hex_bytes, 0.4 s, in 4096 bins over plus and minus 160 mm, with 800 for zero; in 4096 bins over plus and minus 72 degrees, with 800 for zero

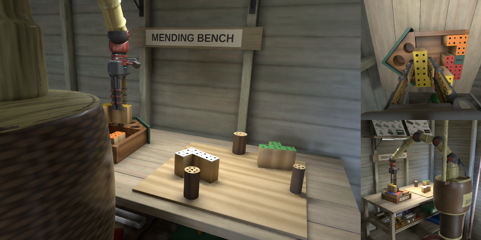R -244 225 1084, 0 100 0, -33 0 -94, 38. Base. Camera 1240, 1 26 97, 100 -3 0

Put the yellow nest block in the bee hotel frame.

8088038F4800800800C7E800800800
